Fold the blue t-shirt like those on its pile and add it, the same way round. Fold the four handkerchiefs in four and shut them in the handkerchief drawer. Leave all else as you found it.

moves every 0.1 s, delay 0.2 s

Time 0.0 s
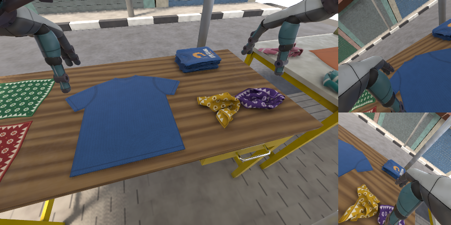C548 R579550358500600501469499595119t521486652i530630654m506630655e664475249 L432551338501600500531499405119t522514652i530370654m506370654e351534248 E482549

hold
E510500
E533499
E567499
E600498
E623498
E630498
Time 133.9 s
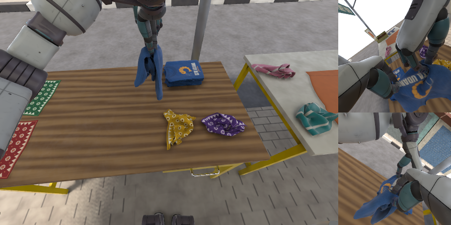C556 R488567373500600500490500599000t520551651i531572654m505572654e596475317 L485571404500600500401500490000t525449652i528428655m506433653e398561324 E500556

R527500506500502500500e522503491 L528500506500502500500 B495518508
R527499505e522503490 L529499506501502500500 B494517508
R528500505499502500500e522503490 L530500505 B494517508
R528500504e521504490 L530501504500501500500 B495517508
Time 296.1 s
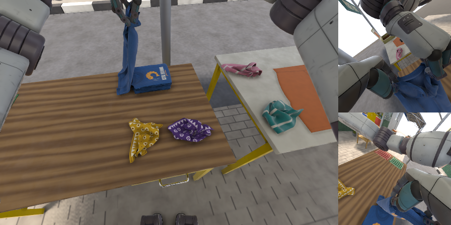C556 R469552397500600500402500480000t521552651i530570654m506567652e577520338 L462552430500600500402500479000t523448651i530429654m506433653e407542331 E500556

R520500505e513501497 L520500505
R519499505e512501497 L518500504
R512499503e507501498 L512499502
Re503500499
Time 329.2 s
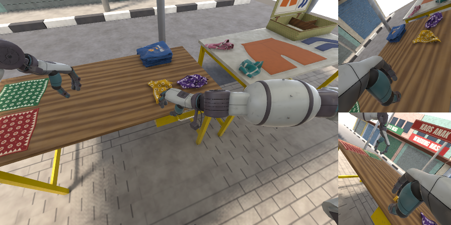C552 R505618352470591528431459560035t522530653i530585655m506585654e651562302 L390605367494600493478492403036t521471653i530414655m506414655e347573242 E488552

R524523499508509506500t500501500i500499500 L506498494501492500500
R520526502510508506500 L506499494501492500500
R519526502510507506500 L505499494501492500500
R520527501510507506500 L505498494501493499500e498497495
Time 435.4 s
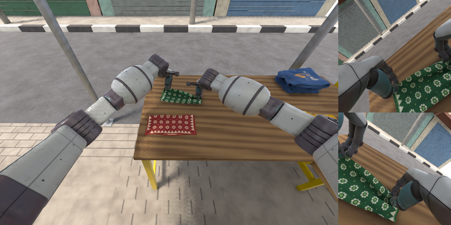C548 R553644422501600505517495598000t524551652i531571655m506569654e623586305 L501637434500600500479500402000t522447651i530430653m506433652e424596319 E500548

hold
R500501500
hold
R500502500
hold
L500500500
hold
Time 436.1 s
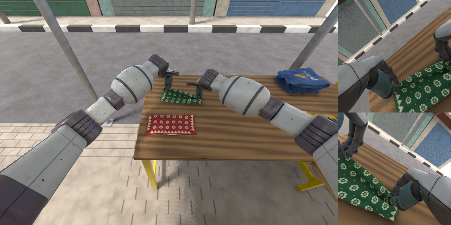C548 R553644422501600505517495598000t523551652i530571654m506569654e623586305 L502637434500600500479500402000t522447651i530430653m506433652e424596319 E500548

hold
R500502500
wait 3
R500502501t501520492i499484494m500494497
R500502502t500510497i499491497m500497499
Rt499496500i500500499m500503500
R501502503t499495501i500501500m500501501
Rt498492501i500503500m500504501
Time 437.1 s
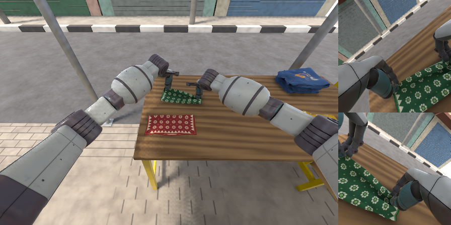C548 R553644423501600505517495598000t523551652i530571655m505569654e623586305 L501637434500600500479500402000t522447651i530430653m506433652e424596319 E500548

R501501503t499492501i500504501
R500500502t499492500i500505500m500505500
R500500502t500497500i500505501m500503500
R500501502i500504500m500503500
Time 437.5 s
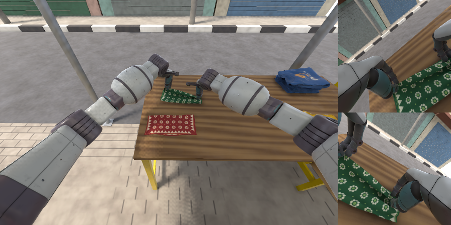C548 R553645423501600505517495598009t521543653i530573654m505572655e623586306 L501637434500600500479500402000t522447651i530430653m506433652e424595318 E500548

R501501503i500503500m500501500
Rt500497500i500505500m500504500
R501501502i500505500m500503500
R500502502t501496500i500504500m500503500
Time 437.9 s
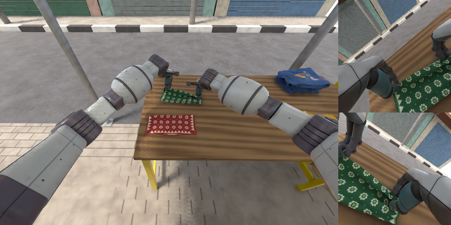C548 R554645424501600505517495598017t521540653i530578655m505576655e622586306 L501637434500600500479500402000t522447651i530430653m506433652e424595319 E500548

R500501502t501492500i500506500m500505500
R501501502t501489500i500509500m500508500
R501502501t501489500i500508500
Rt500491500i500506500
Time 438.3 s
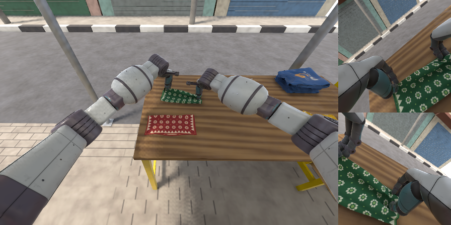C548 R554645425501600505517495598025t521536653i530583655m505580655e622586306 L501637434500600500479500402000t522447651i530430653m506433652e424595319 E500548

Ri500502500
Rt500499500i500502500m500499500
Rt500507499i500497499m500497499
Rt501513499i500493499m501496499
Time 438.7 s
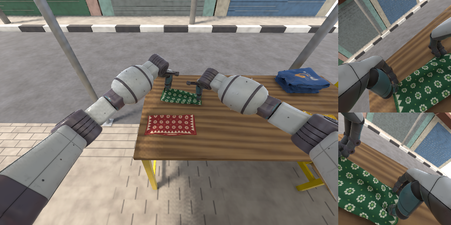C548 R554645425501600505517495598042t521526653i530591655m505587655e622586307 L501637434500600500479500402000t522447651i530430653m506433652e424596319 E500548

R500501501498500500500t501519497i500488498m501495498
R500500502494500501500t501516497m500496499
R500499503491500502500t501508498m500497499
R500499502491500502500t500499501i500500501
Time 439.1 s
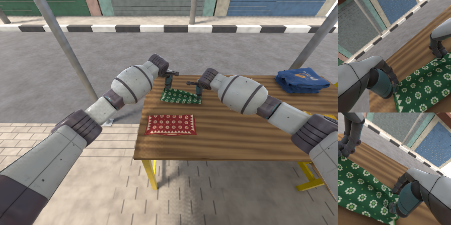C548 R554645425501600504517496598026t522537652i530585653m506583654e621586307 L501637434500600500479500402000t522447651i530430653m506433652e424596319 E500548

R500499502491500502500t499495502i500502501m500499501
R501498502491500502500t499494502i500503501
R501498502493500501500t499488502i500504501m500505501
Rt500488502i500506502m500507501
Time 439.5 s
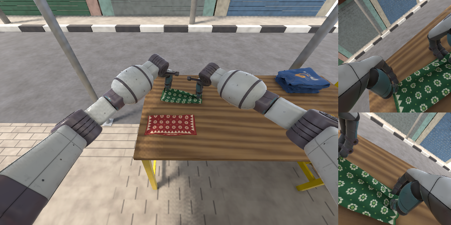C548 R554645426498600491517509598017t522543651i530580653m506580653e618584310 L501637434500600500479500402000t522447651i530430653m506433652e424595319 E500548

R500500500501500500500t500491501i500505501
R501500499502500500500i500505501
hold
R500501500
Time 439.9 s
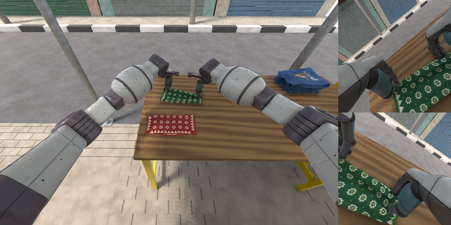C548 R554644426497599486517514598034t521531653i530585655m506586654e616583312 L502637434500600500479500402000t522447651i530430653m506433652e424595318 E500548

hold
R500501501
R501501503i500501500
R502502506
R502502507
